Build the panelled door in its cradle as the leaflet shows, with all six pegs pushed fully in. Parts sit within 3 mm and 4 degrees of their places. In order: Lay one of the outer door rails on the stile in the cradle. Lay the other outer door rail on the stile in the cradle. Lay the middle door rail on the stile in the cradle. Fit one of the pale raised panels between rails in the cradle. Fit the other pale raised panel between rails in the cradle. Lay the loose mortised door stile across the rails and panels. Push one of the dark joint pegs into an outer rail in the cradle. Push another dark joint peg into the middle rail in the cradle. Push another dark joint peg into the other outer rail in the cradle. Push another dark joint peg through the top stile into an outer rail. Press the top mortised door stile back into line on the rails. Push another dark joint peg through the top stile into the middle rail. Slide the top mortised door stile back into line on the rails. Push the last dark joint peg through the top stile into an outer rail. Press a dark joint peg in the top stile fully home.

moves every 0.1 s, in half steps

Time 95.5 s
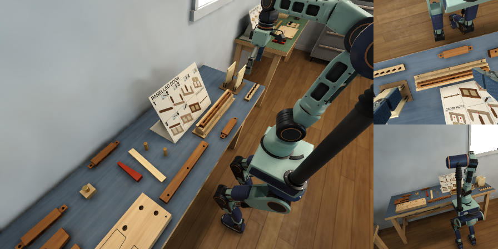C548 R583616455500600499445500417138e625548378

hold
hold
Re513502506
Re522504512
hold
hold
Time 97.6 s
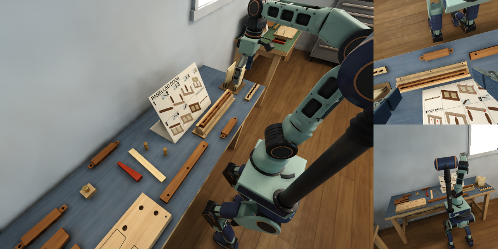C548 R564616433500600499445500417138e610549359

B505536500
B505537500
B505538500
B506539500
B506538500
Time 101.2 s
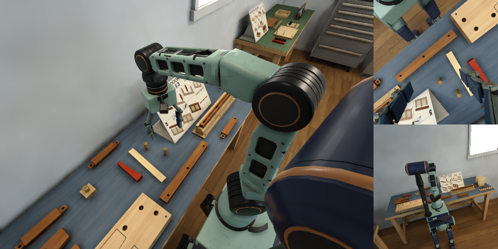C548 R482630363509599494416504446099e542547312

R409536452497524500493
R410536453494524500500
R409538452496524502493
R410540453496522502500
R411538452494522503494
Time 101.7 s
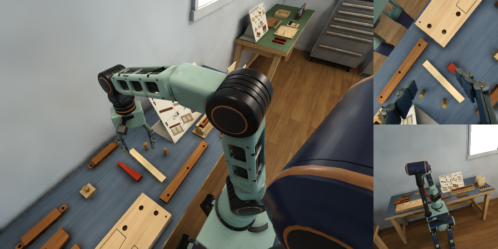C548 R455641348508599488405504468083e522551310

R410538453494524503500
R410538453494524503493
R410540453494522503500
R409542452493522502494
R410540453493522502500
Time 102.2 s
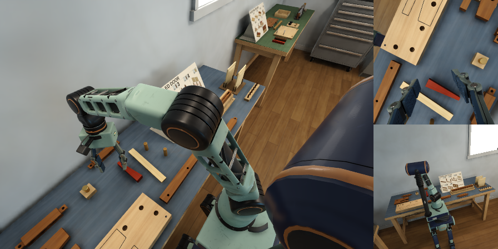C548 R430652334504598482401502489067e502559309

R412538455493524505500
R410538453493524505500e443542489
R410538453492522506500e443546489
R409540452490524505500
R410540453490524505500
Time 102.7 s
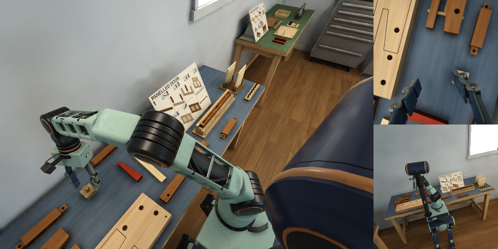C548 R405663321498597474401501511066e485572306

R409540452489524506500
R409540452490524508500
R407538453488526508500
R407538453488526508500
R412538455486526509500
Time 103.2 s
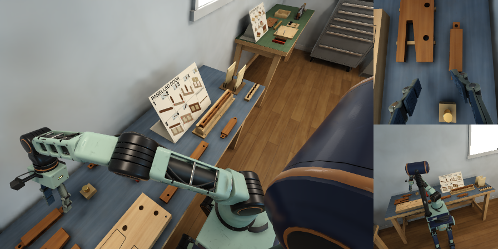C548 R383674308488594467405499532066e472589306

R411538452486526509500
R410538453483526509500
R412538455483526509500
R426538462485522511500
R443540470488518510500
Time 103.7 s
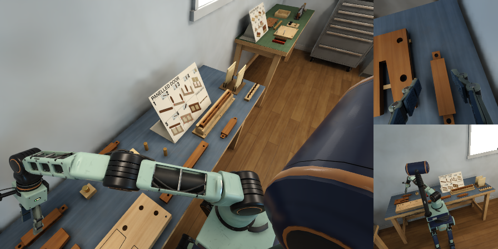C548 R360685294475587458415500553066e462608307

R464534486
R483524495497504503500
R494510500
R499502501500502503500
hold
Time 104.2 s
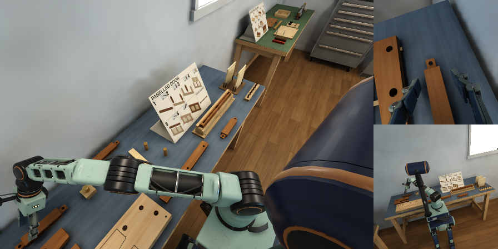C548 R354692290469584456419500559066e460614308

hold
R501510496500500500492
R501520490
R501530490
R500534494499498501500
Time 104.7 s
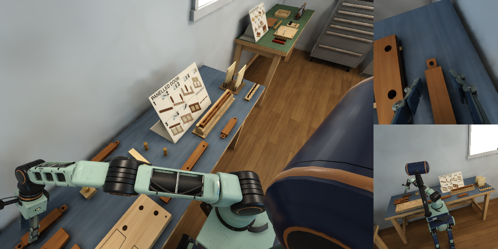C548 R354696289468584457419500559058e460614307

R501530499
R500520500500500500500
R500510500
R500504500
hold
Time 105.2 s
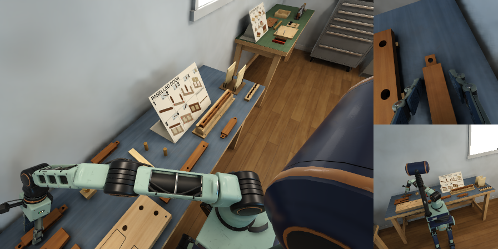C548 R354701289468584456419500558058e460617307

R500500500500500500460
R500500500500500500460
R500500500500500500460
R500500500500500500460
R500500500500500500460
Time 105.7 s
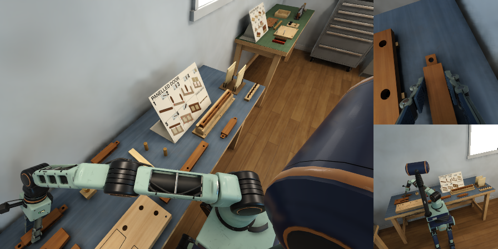C548 R354701288468584456419500558039e460617307

hold
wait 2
R500488500
R500472500
R501452501
R506438503501498501500
